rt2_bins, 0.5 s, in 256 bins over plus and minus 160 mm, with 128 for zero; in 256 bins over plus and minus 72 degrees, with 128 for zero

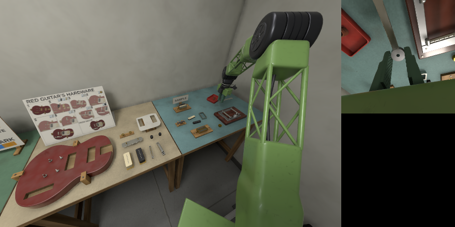R 911 179 86, 0 0 -100, -72 -69 0, 26. Base. Camera 17 230 635, 69 31 -65, 41 -91 0

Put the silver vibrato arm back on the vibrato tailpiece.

0 84 58 138 128 128 125 255 128 128 128
